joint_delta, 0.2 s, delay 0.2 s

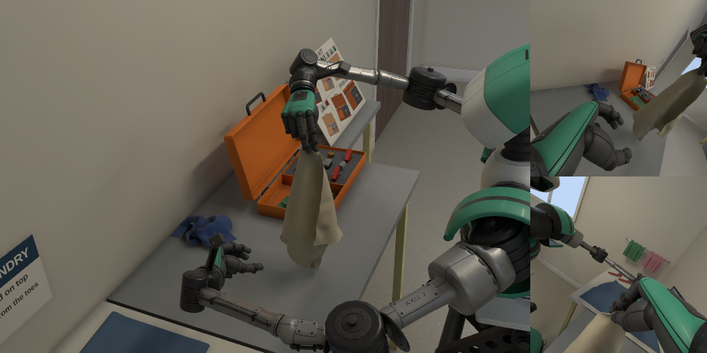R joints 102 32 -76 70 144 -83 -52, 484 -20 1180, -26 33 -91, -14 92 37, 0, tips 14 40 125, 24 48 125, 6 50 126, -10 43 56, -22 42 51. L joints 70 52 -64 64 142 -74 -14, 544 205 1000, -49 -74 -46, -84 55 1, 42, tips 15 -18 125, 23 -75 126, 6 -75 125, -10 -40 66, -22 -39 60. Torso joints 259. Base. Camera 23 1115 1838, 39 -76 -51, -90 -42 -6

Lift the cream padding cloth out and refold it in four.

R472429558416490388393500t503518493i498494498m499491495r500500500l501499501 L518434497398501416458499t500500500i500500500m500500500r500500500l500500500 B500500500
